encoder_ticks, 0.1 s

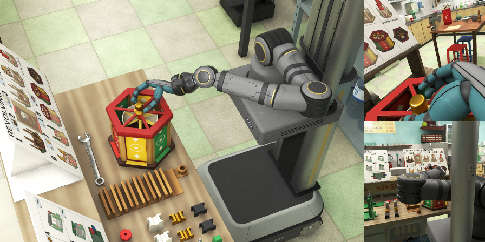R joints -94 83 -95 138 124 32 23, 513 25 200, 80 30 -52, 34 -94 -2, 41, tips 13 13 104, 18 66 105, 3 66 105. Torso joints 536. Base. Camera 826 1087 1507, -24 -57 -78, -93 37 1
980,2988,965,3623,3454,2416,2307,41,13,13,104,18,66,105,3,66,105,536,0,0,2048

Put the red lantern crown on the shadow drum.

926,2931,848,3666,3319,2433,2320,62,13,2,104,18,76,105,3,77,105,536,0,0,2048
